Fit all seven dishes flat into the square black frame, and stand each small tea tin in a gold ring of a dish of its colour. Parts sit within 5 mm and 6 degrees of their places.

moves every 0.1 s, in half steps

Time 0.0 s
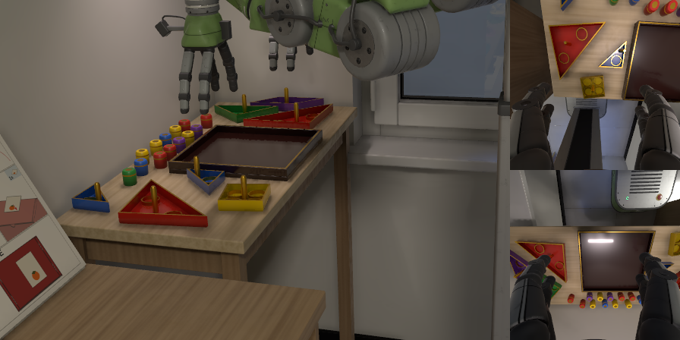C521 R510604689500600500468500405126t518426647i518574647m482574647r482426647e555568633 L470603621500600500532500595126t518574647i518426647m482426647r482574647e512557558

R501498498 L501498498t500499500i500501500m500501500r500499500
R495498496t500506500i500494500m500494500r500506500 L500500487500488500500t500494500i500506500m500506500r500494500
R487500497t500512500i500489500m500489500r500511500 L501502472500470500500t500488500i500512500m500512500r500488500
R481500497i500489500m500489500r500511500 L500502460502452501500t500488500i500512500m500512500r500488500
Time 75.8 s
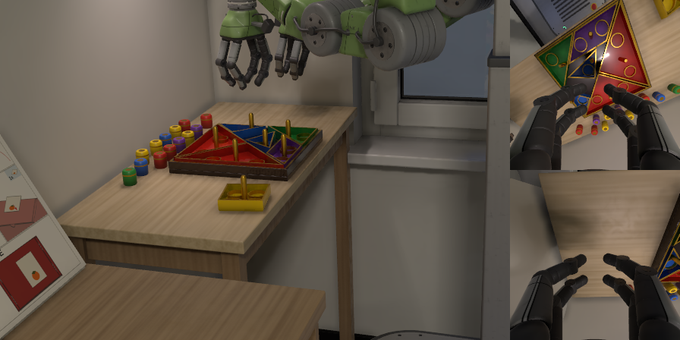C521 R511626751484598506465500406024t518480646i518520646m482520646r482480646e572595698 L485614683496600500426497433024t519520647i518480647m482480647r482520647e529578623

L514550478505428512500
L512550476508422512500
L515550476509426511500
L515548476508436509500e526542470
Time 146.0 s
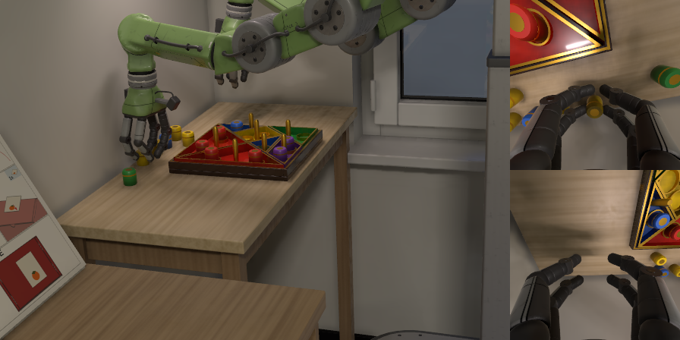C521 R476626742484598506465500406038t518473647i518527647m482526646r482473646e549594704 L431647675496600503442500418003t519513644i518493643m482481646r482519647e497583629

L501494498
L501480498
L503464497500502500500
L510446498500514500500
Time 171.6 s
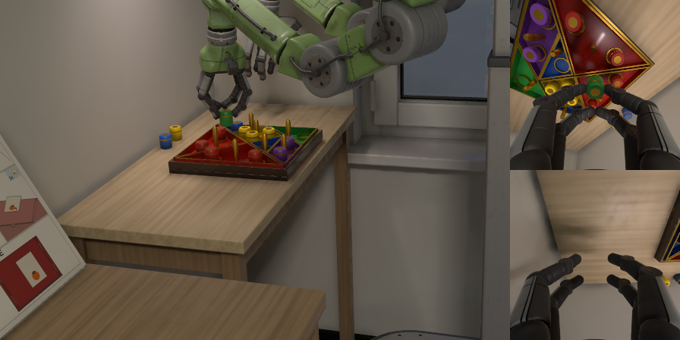C521 R492626757484598506465500406038t518473647i518527647m482526646r482473646e557595708 L476626679495599516402499479022t518519646i518481646m482493642r482508642e528593616

L613498553501550498500
L612500551501548498500
L606502549501544498500
L598506545500538497500
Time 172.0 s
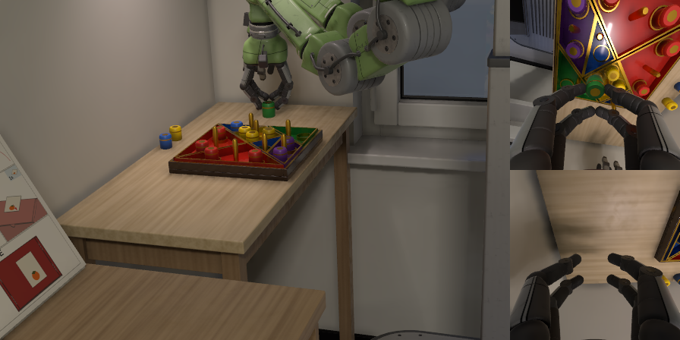C521 R492626757484598506465500406038t518473647i518527647m482526646r482473646e557595708 L499626690502599517401499514022t518519646i518481646m482493642r482508642e535593618

L589510540500532497500
Re499502502 L573522531501526498500e519498506
L554534523501518498500
L529540509501510498500
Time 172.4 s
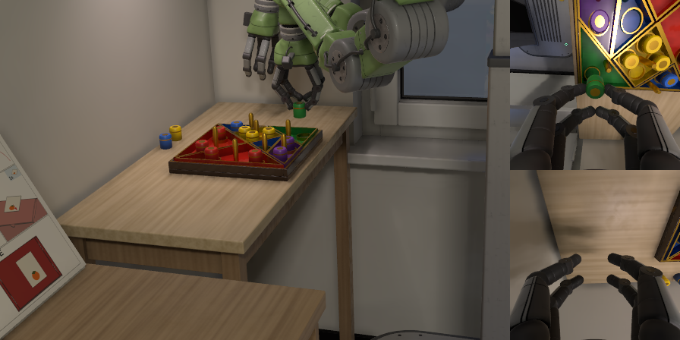C521 R492626757484598506465500406038t518473647i518527647m482526646r482473646e557596708 L515631698506599516406500533022t518519646i518481646m482493642r482508642e539593620

L509538502
L501522498
L500506497
hold
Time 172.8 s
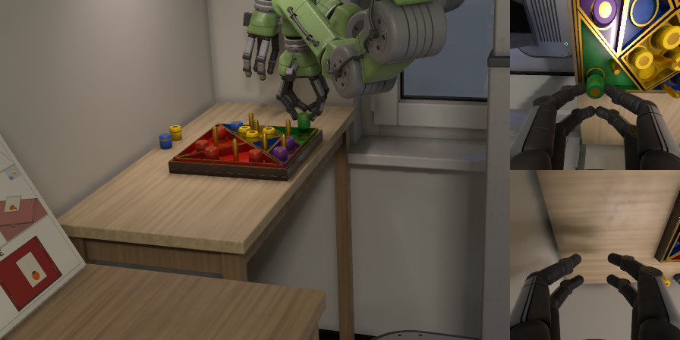C521 R492626757484598506465500406038t518473647i518527647m482526646r482473646e557596708 L516636698506599516406500535022t518519646i518481646m482493642r482508642e539595619

hold
L501508498
L501516498
L500516497
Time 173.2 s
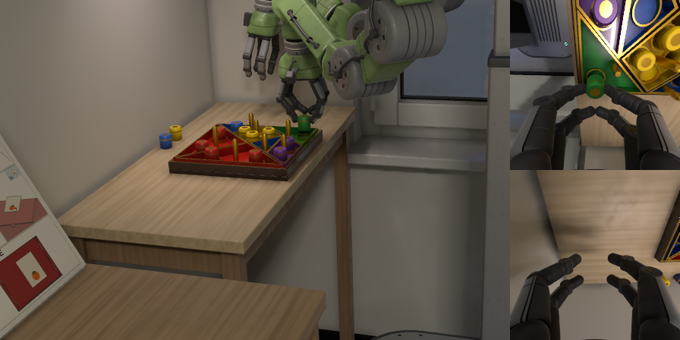C521 R492626757484598506465500406038t518473647i518527647m482526646r482473646e557596708 L516638698506599516406500535022t518519646i518481646m482493642r482508642e539596619

L500514497
L501512498
L501510498
L500508497
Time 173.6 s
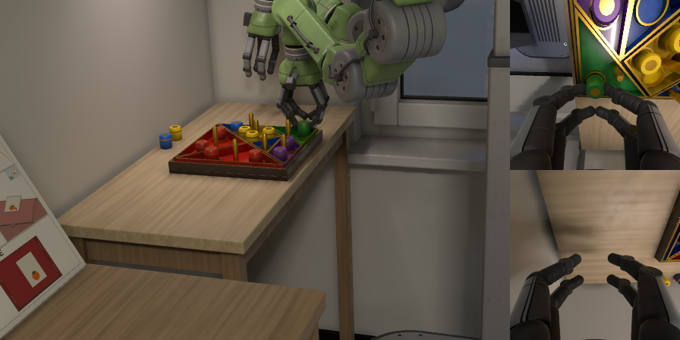C521 R492626757484598506465500406038t518473647i518527647m482526646r482473646e557596708 L516641698506599516406500535022t518519646i518481646m482493642r482508642e540597618

L500506497
hold
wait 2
Lt500495498i500507498
L500500497t500501500i500501500
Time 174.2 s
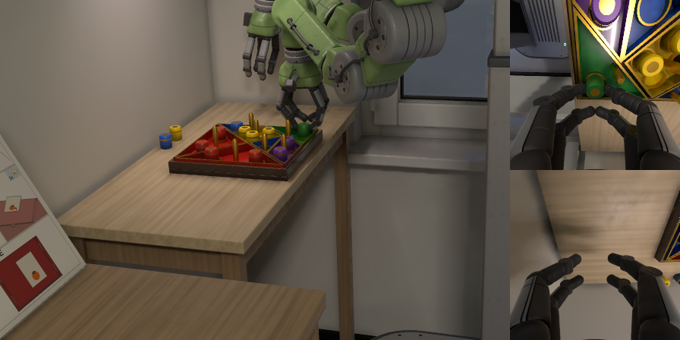C521 R492626757484598506465500406038t518473647i518527647m482526646r482473646e557596708 L516642698506598516406500535022t518519646i518481646m482493642r482508642e540598618

Li500499500m500499500r500501500
Lt500501500i500498500m500498500r500502500
L503500497t500501500i500497500m500497500r500503500
Lt500502500i500497500m500496500r500504500
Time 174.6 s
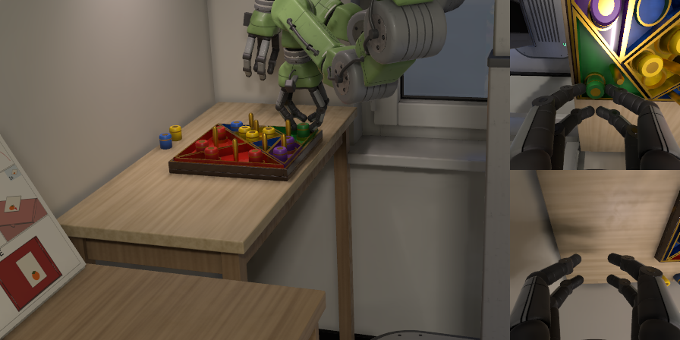C521 R492626757484598506465500406038t518473647i518527647m482526646r482473646e557596708 L516642698506598516406500535025t518521646i518480646m482492642r482509642e540598618

Lt500507499i500492500m500487502r500512502
Lt500507500i500490501m500485504r500513504
Lt500504500i500488501m500486503r500512503
Li500488501m500491502r500508502
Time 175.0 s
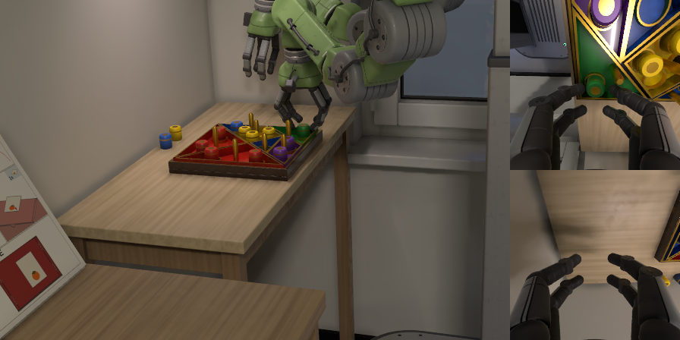C521 R492626757484598506465500406038t518473647i518527647m482526646r482473646e557596708 L516642698506598516406500535034t518528646i518477645m482480645r482520645e540598618

L503498497t500499500i500488502m500495501
L503492497i500489502r500503501
R498498496 L498478499i500501501
R480500480500496497500 L490458494500498500500i500506500
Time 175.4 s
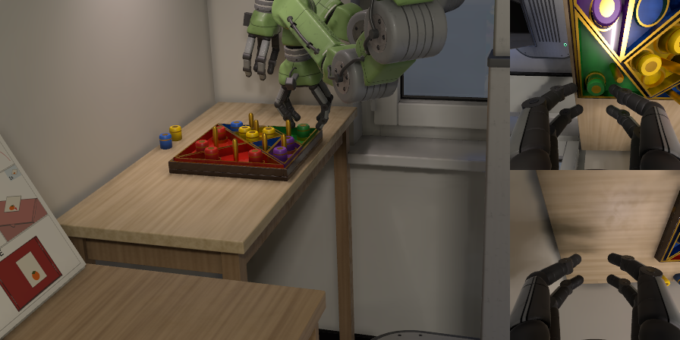C521 R492626757484598506465500406038t518473647i518527647m482526646r482473646e557596708 L516640698506598516406500535045t518527646i518466647m482474646r482526646e540597618

R460504463500492497500 L476446485500494500500
R442508448501490496500 L448456468500488500500i500505499
R433510437500486494500 L420474452499482502500
R423508431500482494500 L404486443499474502500
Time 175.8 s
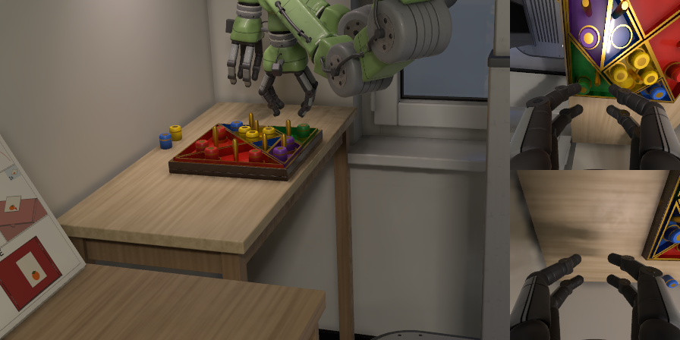C521 R483628749486599505471501404038t518473647i518527647m482526646r482473646e550594707 L508632694505598516404500529039t518527646i518472647m482474646r482527647e537594617

R418510427498478493500 L398488441499470502500
R416512425499478492500 L396490440497468500500
R416512425499476492500 L396488440499466502500
R419512428498478493500 L398488441499466502500
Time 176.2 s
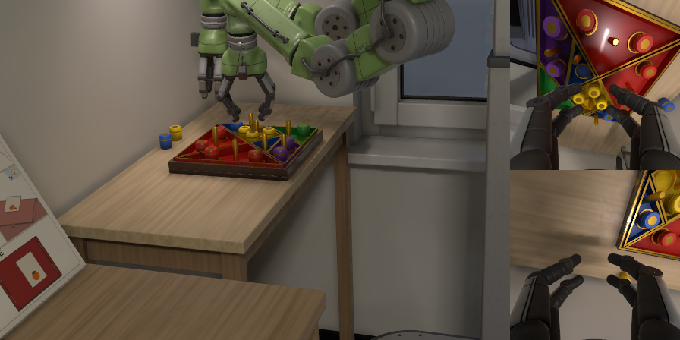C521 R463631732493600503489502401038t518473647i518527647m482526646r482473646e536589704 L483629680501599516400500503038t518527646i518473646m482474646r482527647e531593615

R426516433498480496500 L398488441502466501500
R436526442497484497500 L402488442502468501500
R450534454497488497500 L408490444499472502500
R469538471498492499500 L418490451499478502500
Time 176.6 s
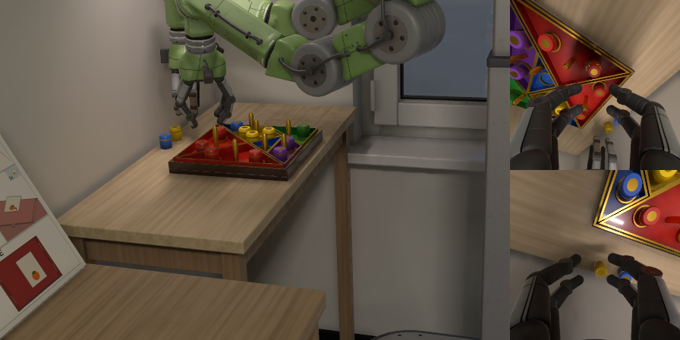C521 R449637719498600500501500400038t518473647i518527647m482526646r482473646e525584701 L461627668497599517402501480038t518527646i518473646m482474646r482527647e522591614

R483538486500494500500 L430490458500482503500
R494524495499496502500 L445492466500486503500
L457492473500490503500
L477496483
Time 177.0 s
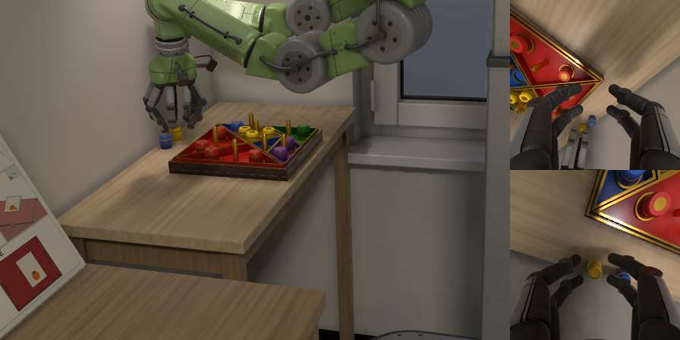C521 R446642717498600500504500400038t518473647i518527647m482526646r482473646e523583700 L448626660495598517405500470038t518527646i518473646m482474646r482527647e515589613

hold
L503500500500500500500
hold
R503498500
L501498498
R503504500t500506500i500495500m500495501r500505501
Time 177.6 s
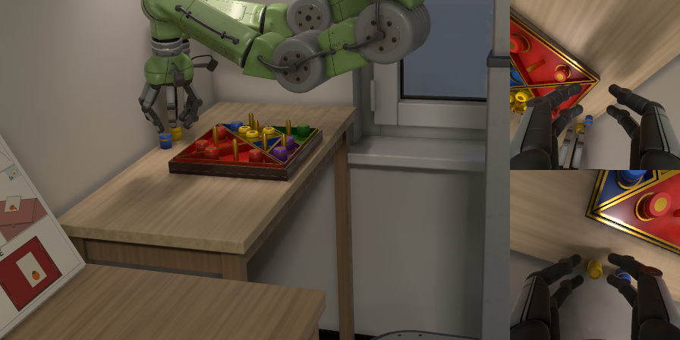C521 R446642717498600500504500400038t518473647i518527647m482526646r482473646e523584700 L447626660495598517405500469038t518527646i518473646m482474646r482527647e514589613

R503516500t500511500m500490501r500510501
R503522500t500505500i500495500m500494500r500506500
R503522500t500506500i500494500m500494500r500506500
R503514500i500495500m500499500r500502500
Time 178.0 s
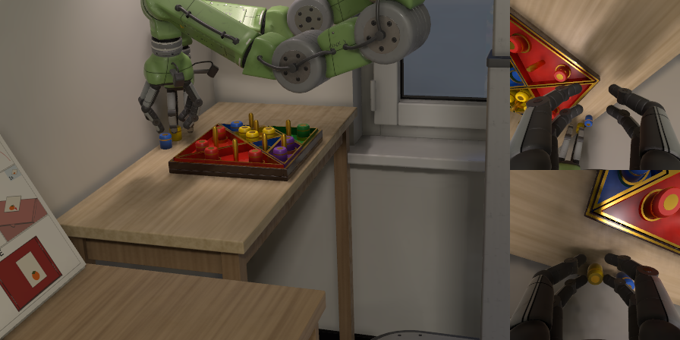C521 R446646718498600500504500400025t518481647i518521647m482520647r482480647e523584700 L447626660494598517405500469038t518527646i518473646m482474646r482527647e514589613

R503510500t500502499i500498499m500497499r500503499
Rt500504498i500495498m500491497r500509497
Rt500501500i500498500m500496499r500504499
Rt500500501m500496500
Rm500495499r500505499
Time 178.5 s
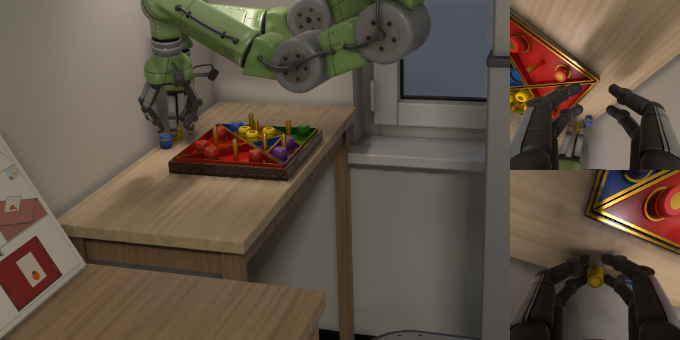C521 R446647718498600500504500400017t518484647i518517647m482520647r482480647e523585700 L447626660494598517405500469038t518527646i518473646m482474646r482527647e514589613

Rm500494499
Rr500506499
R503490500m500493499r500507499
R503474500m500493498
R507452498500494500500m500492498r500508498
